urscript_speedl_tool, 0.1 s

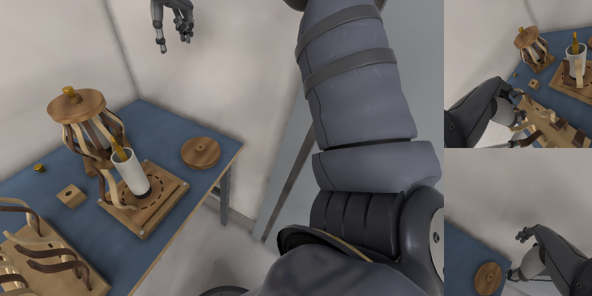R -124 186 553, 0 100 0, 53 0 85, 72, tips 15 3 125, 24 90 126, 7 90 125, -10 40 66, -21 39 59. L -397 301 127, 0 100 1, 49 1 -87, 11, tips 15 -28 125, 15 -66 126, 6 -43 74, -10 -40 66, -21 -39 60. Base. Camera 569, 0 73 68, 100 0 0

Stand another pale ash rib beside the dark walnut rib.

speedl(in_tool([0.000, 0.000, 0.000, 0.00, 0.00, 0.00]), a=5) # right
rq_move(65) # right
set_thumb([0.000, 0.000, 0.000]) # right
set_index([0.000, 0.000, 0.000]) # right
set_middle([0.000, 0.000, 0.000]) # right
set_ring([0.000, 0.000, 0.000]) # right
set_little([0.000, 0.000, 0.000]) # right
speedl(in_tool([-0.086, 0.047, 0.007, 0.03, 0.01, 1.29]), a=5) # left
rq_move(227) # left
set_thumb([0.000, 0.000, 0.000]) # left
set_index([0.000, 0.000, 0.000]) # left
set_middle([0.000, 0.000, 0.000]) # left
set_ring([0.000, 0.000, 0.000]) # left
set_little([0.000, 0.000, 0.000]) # left
set_base([0.000, 0.000, 0.00])
